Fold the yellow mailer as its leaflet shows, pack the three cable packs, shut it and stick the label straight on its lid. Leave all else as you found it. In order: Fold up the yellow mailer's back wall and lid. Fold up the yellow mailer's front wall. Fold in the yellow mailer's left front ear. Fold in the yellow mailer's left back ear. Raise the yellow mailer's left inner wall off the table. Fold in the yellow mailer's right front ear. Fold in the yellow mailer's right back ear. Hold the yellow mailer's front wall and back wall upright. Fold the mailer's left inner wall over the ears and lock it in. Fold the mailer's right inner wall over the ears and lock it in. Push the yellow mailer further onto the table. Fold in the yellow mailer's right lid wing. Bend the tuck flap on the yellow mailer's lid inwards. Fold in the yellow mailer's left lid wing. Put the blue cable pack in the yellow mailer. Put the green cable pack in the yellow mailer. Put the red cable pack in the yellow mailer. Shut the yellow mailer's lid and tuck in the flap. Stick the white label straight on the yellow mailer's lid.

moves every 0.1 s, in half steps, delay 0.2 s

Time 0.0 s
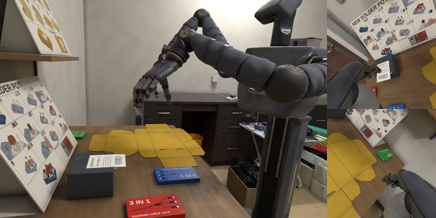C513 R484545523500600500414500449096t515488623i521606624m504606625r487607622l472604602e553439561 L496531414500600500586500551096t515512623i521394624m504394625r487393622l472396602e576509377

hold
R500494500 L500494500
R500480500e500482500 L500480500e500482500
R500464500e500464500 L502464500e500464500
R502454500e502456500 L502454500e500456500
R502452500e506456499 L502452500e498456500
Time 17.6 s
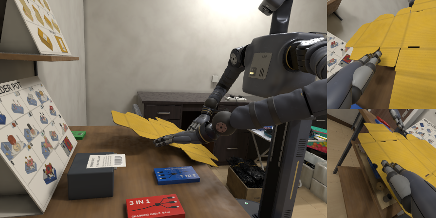C513 R558598517489598482446479418027t555604574i527643597m505648607r482645598l460622587e609537616 L520582422480597514579524443029t555396574i527357597m504347603r483355597l461379588e609506364

R500502500m499503497l500499500 L461528464503506503500
Rm498503497l499503496 L464544476503504505500
Rm498503497 L469554491503504505500
Rr500500499l499504495 L471552509503504505500
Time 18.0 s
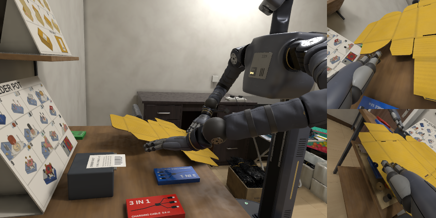C513 R558598517489598482446479418028t555604574i527643597m505651604r482645598l461619590e610537616 L511585413479596517576527440029t555396574i527357597m504347602r483355597l461379588e608515367

L469540528503504505500
L467526545503504505500
Rr500499501 L466512557503504505500
L465506563503502505500e466516530
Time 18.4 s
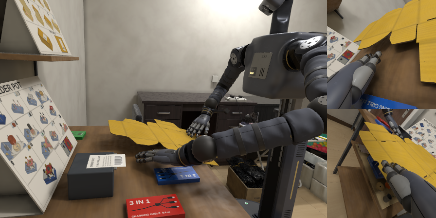C513 R558598517488598482446478418030t555604574i527643597m504655601r482645597l460620589e610537616 L505594413477595520573531439029t555396574i526357597m504347602r483355597l461379588e603527375

Rm500499500r500499502 L466504565503502505500e464514533
L469504561506508507500e470520538
Rm500499501 L473500553506514507500e473524541
R492480481498506500500 L483500535503514505500e481518531
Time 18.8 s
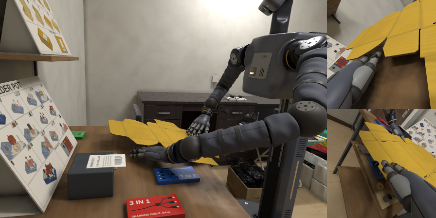C513 R558598517488598482446478418030t555604574i527643597m504655600r483646596l461620589e610537616 L496597428473593524570536438029t555396574i526357597m504347602r483355597l461379588e595531383

R478450458497516503500m501499502 L495502515503508503500
R469450435497522503500 L501502504500504502500
R463474420499522502500 L502498501500504500500
R463494418500522500500 L502498501500504500500
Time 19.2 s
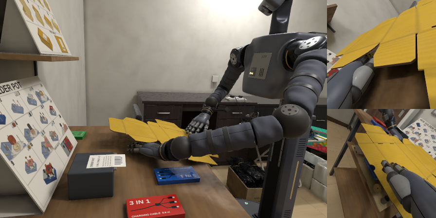C513 R556593512487597481442477422030t555604574i527643597m504654601r483645598l460620588e611542612 L492598436472591530563541434029t555396574i526357597m504347602r483355597l461379588e591535389

R464506424500520500500 L500500502500504500500
R473516438500514500500 L503500503500504498500
R484528458500510500500 L503498503500506498500
R492540481 L504496501498506499500
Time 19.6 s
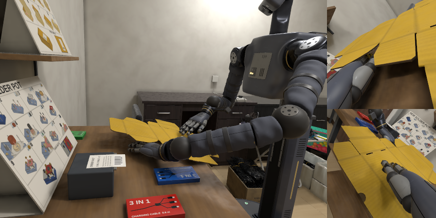C513 R549590497484597483431476432029t555604574i527643597m505653602r483645598l460620588e613560589 L493597437473591530561541432029t555396574i526357597m504347602r483355597l461379588e591535390

R499550496 L504496501498504499500
R502542501500500500500r500499501 L505492503498504499500
R502528501i500499501m500496505 L507488503498506499500i500500499
Rl500502497 L514480507495512497500
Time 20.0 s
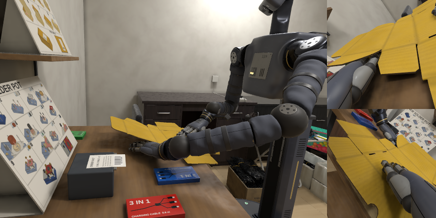C513 R545597489481597483427474437032t555604574i527645595m504657598r482647595l460621588e615564581 L494597437475592530558539429029t555396574i526357597m504347602r483355597l461379588e590534390

Ri501497503r501496505 L523474511495516495500
Ri501496504m500494507r501495506 L530474516493522496500t502500499i500500501
Ri501496505m501494508l500501497 L532476515488528494500t503500499i500499500
Ri501497504m501493508r501494507l500501497 L535478517488530494500
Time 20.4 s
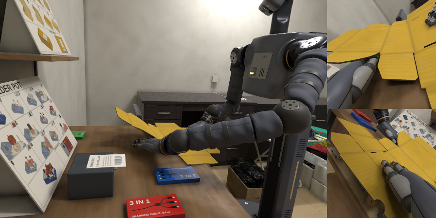C513 R545598489478596481428471437033t555604574i526646594m504658597r482648594l460622586e617564581 L497593438480593529554536424029t552395575i526357597m504347602r483355597l461379588e590531387

Rm501492509l500501496 L537480518488530494500t508502499e488472491
Ri501495505m501491510r501494507 L541488517488528494500t507502499e491474490
Ri501495506r501494507l500501498 L543494517489524496500t507502499
Rm500491510r501494507l500500501 L547504516489520498500t508503499
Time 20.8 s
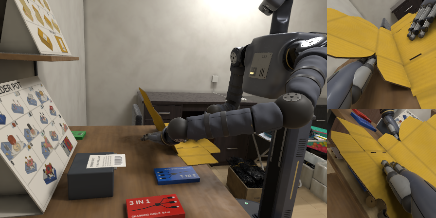C513 R545598489478596481428471438032t555604574i527645595m504656598r482647595l460622587e617564581 L504589441488596526540529413027t549394575i527356597m504347602r483355597l461379588e588525384

Rm500491510r501494507l500498503 L546512514491514498500t511504500
Rm500490510l500499501 L542522513491508498500t511504500
Ri500495505m500490510r501494506 L537532510494506499500t510504501
Rm500490511 L528526506t511505500
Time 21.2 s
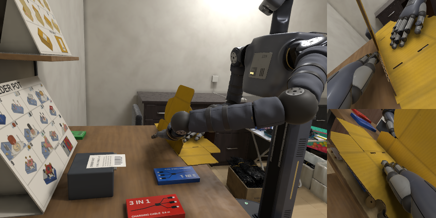C513 R545598489478595480428470438031t555604574i527644596m504655600r482646597l460623585e617564581 L514588444495598520526520406028t550394573i527356596m504347602r483355597l461379588e589523382

Lt512506501
Rm501490511 L509514504t513506502
Lt515507503
Lt515507503
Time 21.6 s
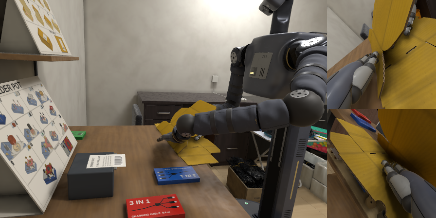C513 R545598489477595480428470438030t555604574i526643597m504654601r482645597l460622585e617564581 L519591445496598519525519405027t549393572i527356596m504347602r483355597l461379588e591524381

L498502499496500501500t516508503
Ri501496505 L482490492499496502500t516509503
R503522505 L468482485501492504500t515509503
L465482481501490504500e492488500
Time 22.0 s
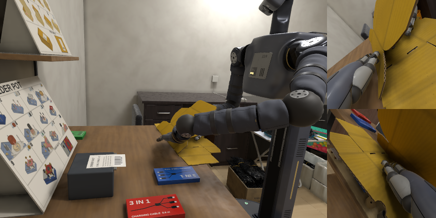C513 R545598489477595480428470438030t555604574i527643597m504654601r482644598l460622585e617564581 L518590445497598519527519406028t553394573i527356596m504347602r483355597l461379588e591524381

Ri500496504m500489510 L465488481503488503500t508504500e494490499
Ri500497504 L467496481503486503500t504502500
Rm500489511 L472502476503484503500l500501500
Ri500497503m500489511 L476502469503484503500t499500499
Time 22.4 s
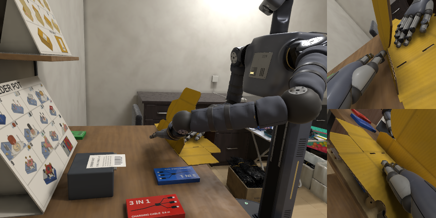C513 R545598489477595480428470438030t555604574i527643597m505654601r482644598l460622585e617563581 L511586442493598521534522408036t566402576i527356596m504347602r483355597l461379588e589522381

Rm500488512 L487502452502484501500t498499499
R503520505r501496505 L501498432502482501500t497498499l499496495
R503508505 L514494419504484501500t495496499
R503492505 L523492415504486501500t494496500e551484462
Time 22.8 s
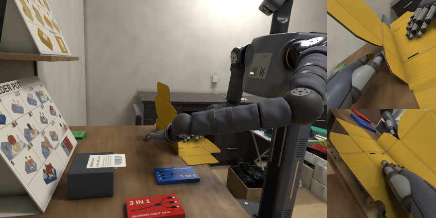C513 R545598489477595480428470437029t555604574i527643598m504654601r482644598l460622585e617564581 L506586435489597521545524414036t566402575i527356596m504347602r483355597l461382591e591523380

R503474505 L530488417502486501500
R503456505i500500499r500499501 L533484419500488502500t493497500
R490452510505490495500i500503496m500493506r499503496 L549490448500488502500
R470464519505476495500i500504495m500506495r499504495 L568498484500484500500
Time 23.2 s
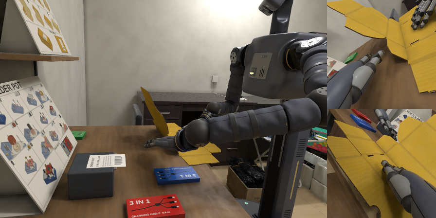C513 R545594489480596482427473437024t555604574i527638603m505647608r483641602l460622585e615564581 L511584416485596522554527421032t561398574i527356596m504347602r483355597l461379588e602520372

R459474526507468494500m500509492 L578502507500482500500
R457476528505466497500i500504495m500510491 L581504514500480500500
R459476526503466497500m500506494 L581504514500480500500
R461476525503466497500 L581502512502482500500e559456480
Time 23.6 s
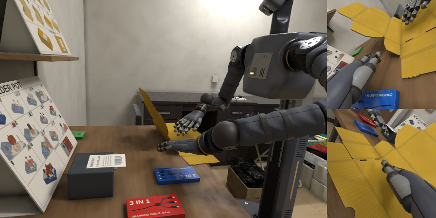C513 R541587492485597484435478428023t555604574i526639603m505645610r482644598l460622585e599560588 L522583410482596521562527426030t556396574i527356596m504347602r483355597l461379588e618515364

R461478525505468495500 L581504512502482500500
R459478526505468495500m500500499 L579504513500482498500
R469484517503476497500m500500499 L560504513500486498500
R483490508501486498500 L532502513500492500500
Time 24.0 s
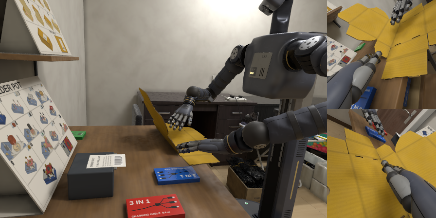C513 R531581499492599485458483411028t555604574i526640602m505653602r482645597l460622585e581548597 L542584413478596518573528438030t556396574i527356597m504347602r483355597l461379588e632506360

R493496504500492498500i501503496 L520502514502496500500
R492496502500494500500 L520502514
R492496502502494500500 L520502514500496500500e519510502
R493496504502492500500 L517502512498494500500e527518502
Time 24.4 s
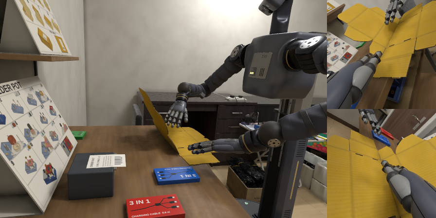C513 R527578501496599486470485406028t555604574i526640601m505653602r482645597l460622585e574542599 L552584416477596517578528444030t556396574i527356597m504347602r483355597l461379588e637501359

R493496504500492500500 L519502512498494500500e526516504
R492496502500492500500i500503496 L519502518500494500500e526520506
R492496500502490500500 L523504528500492500500e528526508
R491496498502490500500 L524506533500492500500e527530510
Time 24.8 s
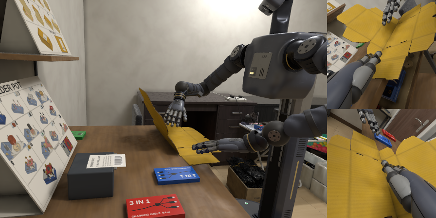C513 R525577502496599486475486404028t555604574i527640601m505653601r482645597l460622585e572541599 L555585418477596516579528446030t556396574i527356597m504347602r483355597l461379588e642503359

R491496498502490500500 L525504535500492502500e525528511
R489496496502488500500 L530506551500492502500e529542518
R488498493504484499500 L537510571500490502500
R487498489504482499500i500503496 L542510583500488502500
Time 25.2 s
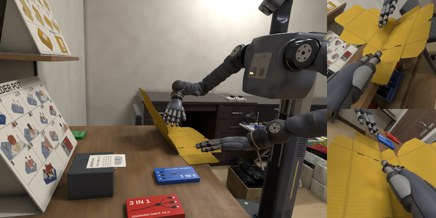C513 R523576502498599487483487402028t555604574i526640601m505653601r482645597l460622585e569540597 L561585425476596515582528451030t556396574i527356597m504347602r483355597l461379588e647509361

R489498488504482499500 L543510587501488504500
R490498490504482501500 L543510587501488504500
R488498491502482501500 L543510587500488502500
R487498489502482500500 L543510587500488502500
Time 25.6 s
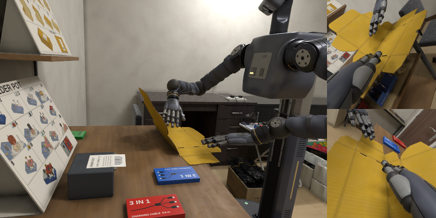C513 R520576500500600490496490401028t555604574i526640601m505653601r482645597l460622585e564539593 L570588443473595513586530458030t556396574i527356597m504347602r483355597l461379588e657526371

R487498489504482499500 L543512587500488502500
R488498491504484501500 L543512587500488502500
R489498488504484501500 L543510587500488502500
R490498490504482499500 L545510586500488502500e562524609
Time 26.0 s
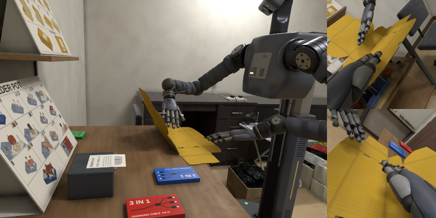C513 R517576497501600493510493401028t555604574i526641601m505653601r482645597l460622585e558538587 L579590462470595511589532467030t556396574i527356597m504347602r483355597l461379588e670543390

R487496489504482499500 L543510587500488502500e560510607
R490498492502488501500 L531508563500492502500e543502580
R497500497500494500500 L513504528
hold
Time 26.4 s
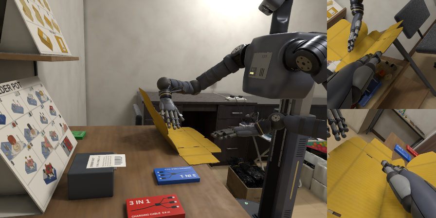C513 R515575495502600496524496403028t555604574i526641601m505653601r482645597l460622585e553537581 L588592481468594508591533476030t556396574i527356597m504347602r483355597l461379588e684548415

hold
hold
hold
Ri500501498
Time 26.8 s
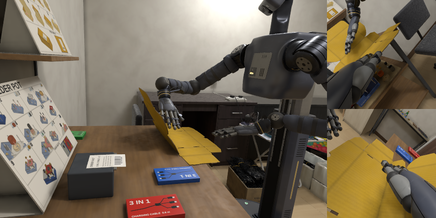C513 R514575494502600496526496404028t555604574i526641601m505653601r482645597l460622585e553537580 L590593484467594508591534477030t556396574i527356597m504347602r483355597l461379588e686548419

Rt501497504i501500500m500490510r500498503
Rt499491511i502490509m500443526r502472519l500493507
Rt492484516i503483513m500398502r505418516l507450519
Rt482480515i502475516m501402457r507397475l516418495
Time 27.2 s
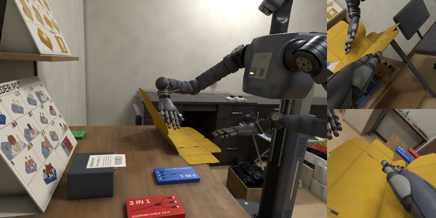C513 R514575495502600496526496404028t555604574i526640601m505653602r482645597l460622585e553537580 L590593484467594508591534477030t556396574i527356597m504347602r483355597l461379588e686549419

Rt481484509i501482510m502444438r506426444l517427463
Rt486493503r503471449l514464455
Rt494497500i500495501l506495474
Rt498497502i501502498m500500496r500500495l500500491
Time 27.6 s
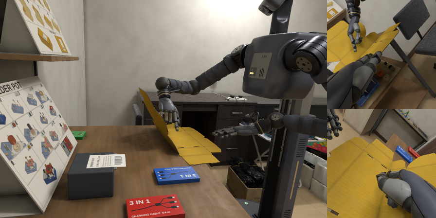C513 R514575495502600496526496404000t539584593i528612622m506541579r489539585l473542584e553537580 L590593484467594508591534477030t556396574i527356597m504347602r483355597l461379588e686549419

R502502500t499498500i501503498r500501495l500501495 L500508502500500502500
R505508505 L501544506501500504500
R509520512t500499499i500504497 L496572507501500504500
R509538512t500499500i500504497 L476564502501500504500
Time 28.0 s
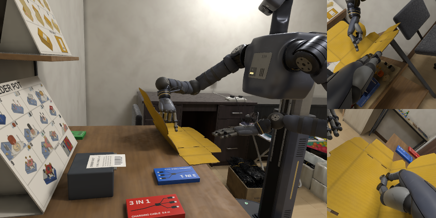C513 R515575495502600496526496404000t533579595i528606624m505540564r490537562l478537556e553537580 L590593485467594508591534477030t556396574i527356597m504347602r483355597l461379588e687548420

R506552509i500504497 L460540495
R502556508 L461516493502500501500
R497546507 L472496492
R499532506i500503498 L487484495500500500500
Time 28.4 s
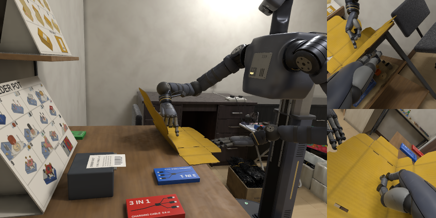C513 R516581497502600496526496404000t533578594i528606624m505540564r490537559l478538555e556539582 L586605485464593508590537477030t556396574i527356597m504347602r483355597l461379588e683552423

R503528503i499501498 L495474495
R502526500509500502500 L496460493499502496500
Ri499493501 L493446489499506494500e474504457
Ri499495500 L484440485499508494500
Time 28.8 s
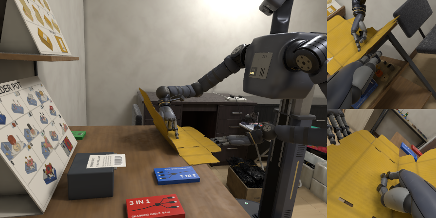C513 R516586498502600492526492404000t533578594i529613621m505540564r490537559l478538555e557541582 L582603484464593509590537478030t556396574i527356597m504347602r483356598l461379588e680554421

Ri499497500 L476442483498508492500m500499499
Ri499496501 L465446483496506493500r499497496
Ri500493502 L453454484496504493500
Ri500492503 L443466484498500490500r499495494
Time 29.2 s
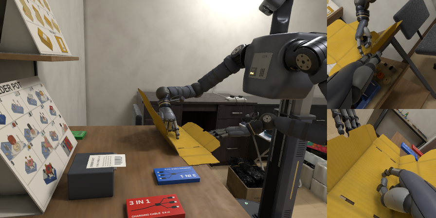C513 R516587498502600492526492404000t533578594i529616617m505540564r490537559l478538555e558541582 L579592481470595509591531473029t556396574i527356597m504348604r483359601l461379588e673555412

Ri501491504 L437478486498496490500m500498497r499492492
Ri501490505 L440500489496494493500m500498497r499491490
Ri502490505 L447520492497494495500
Ri502489505 L458536497499492496500r498498496
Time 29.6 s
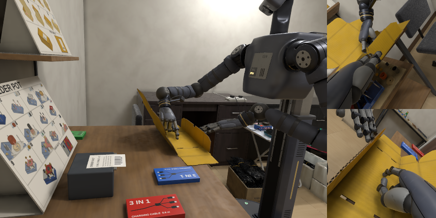C513 R516587497502600492526492404000t533578594i528616617m505540564r490537559l478538555e558541582 L569585478477597508593524472030t556396574i527356597m504347603r484360602l461379588e659561412

Ri502488505 L472544502500492498500r498497495e485508514
Ri502488506 L484532502m499501501r498500500e491504506
Ri502488505 L493518497m499502502r498498496
Ri503489505 L503490497500502490500r498501499
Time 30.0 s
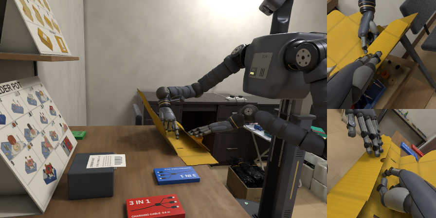C513 R516587497502600492525492404000t533578594i528615618m505540564r490537559l478538555e558541582 L561590478477597506594524476031t556396574i527356597m505344599r483353595l461379588e653564415

Ri503487505 L519470495500504490500m498502503r498501499
L537470493501510496500m498502503r499501500
Ri501484506 L551484488502516501500m500501502r498497494
Ri501483506 L550504478501522504500r498497494
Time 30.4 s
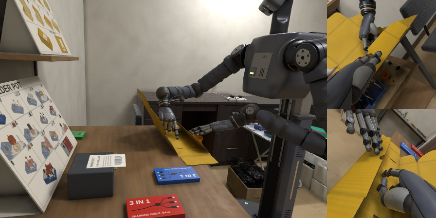C513 R515587497502600492525492404000t533578594i529615619m505540564r490537559l478538555e558541582 L563587477477597506594523475030t556396574i527356597m504346601r482355597l461379588e654563414

Ri501483506 L544514467503524503500m501500500r498497493
L537514448502524501500r499498494
Ri501483505 L535510430500526498500r500499495
L530504417499528496500r501501502
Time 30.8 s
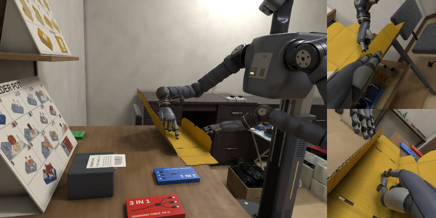C513 R516587497502600492525491404000t533578594i529613620m505540564r490537559l478538555e558541582 L574586473475596511588527461030t556396574i527356597m504347602r481353596l461379588e661554399

Ri501483505 L522500411499530496500r501498500
Ri501482505 L514496409497532495500r501502505
L503494415497530495500l500501500
Ri500482505 L498494437497522497500
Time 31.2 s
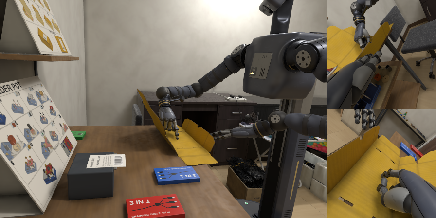C513 R516586497502600492525491404000t533578594i529612621m505540564r490537559l478538555e558541582 L581587456479597515578526442030t556396574i527356597m504347602r482353593l461379588e658529373

Ri500481505 L496496458497514497500
L497498468497512497500r500501501l499496495
Ri500481505 L495496470500514498500
Ri500480505 L495496468500514498500
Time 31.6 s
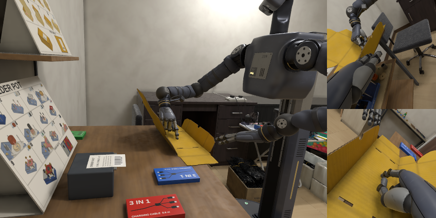C513 R516586497502600491525491404000t533578594i529612621m505540564r490537559l478538555e558541582 L582586441485598516567522429030t556396574i527356597m504347602r482355597l461382591e649507361

L495496477
L496498491
Ri499479505
hold
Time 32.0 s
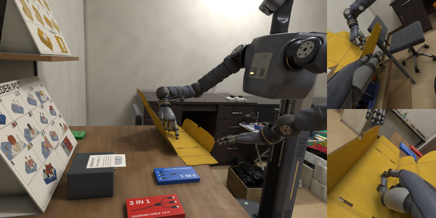C513 R516586497502600491525491404000t533578594i529611621m505540564r490537559l478538555e558541582 L581585435487598516561521423030t556396574i527356597m504347602r482355598l461380588e646500359

hold
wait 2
Ri500479505 L497502503
hold
Ri500478505 L496500501
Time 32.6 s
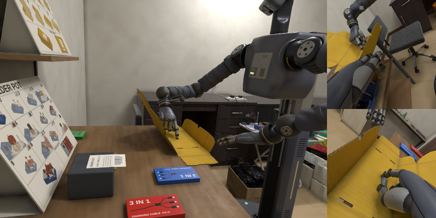C513 R516586496502600491525491404000t533578594i529611621m505540564r490537559l478538555e558541581 L581585435487598516561521423030t556396574i527356597m504347602r482355598l461380588e646499359

Ri499478505
hold
Li500501501
Lt500503504i501506506m500511510r500502503
Ri499478505 Lt498509511i502515514m500556525r502529520l500509507
Ri499477505 Lt492516516i502522518m500601502r505583516l507548516
Lt482520515i502523516m501597457r507603474l515579491
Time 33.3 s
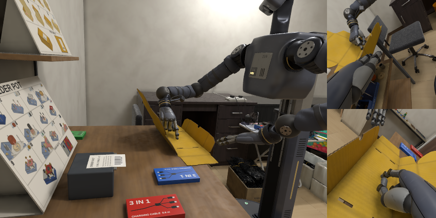C513 R516586496502600491525491404000t533578594i529611621m505540564r490537559l478538555e558541581 L581585435487598516561521423028t555397575i527358598m504349604r482356598l461380588e646500359

Lt481516510i501516510m502557439r506573444l515570460
Lt486511505i500509505r503528449l513535452
Lt494504500i500507503l506506473
Lt499503501m500500495r500500494l501500492
